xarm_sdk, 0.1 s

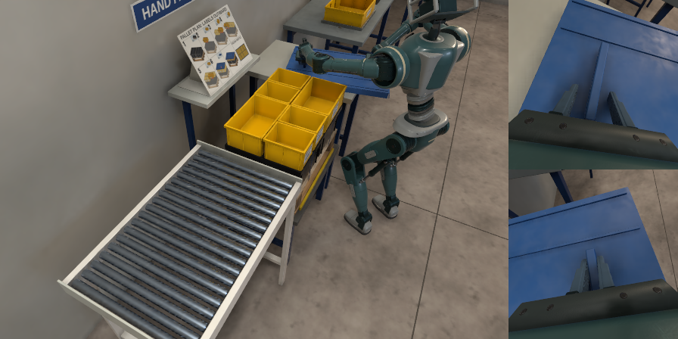R 447 -189 849, 44 -47 -77, -73 -68 0, 16. L 690 139 848, 45 -46 -76, -71 -70 0, 55. Base. Camera -843 1461 1923, 60 -37 -71, -52 -85 1
right.set_servo_cartesian([447.0, -188.8, 848.7, 179.9, -39.9, -47.2])
right.set_gripper_position(123)
left.set_servo_cartesian([689.9, 138.8, 847.7, 179.7, -40.2, -45.3])
left.set_gripper_position(422)
base.move(0.0, 0.0, 0.0)

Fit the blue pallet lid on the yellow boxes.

right.set_servo_cartesian([447.0, -187.6, 850.7, 180.0, -40.1, -46.5])
right.set_gripper_position(0)
left.set_servo_cartesian([689.1, 139.6, 847.2, 179.7, -40.1, -45.3])
left.set_gripper_position(423)
base.move(-0.1, 0.2, 0.0)
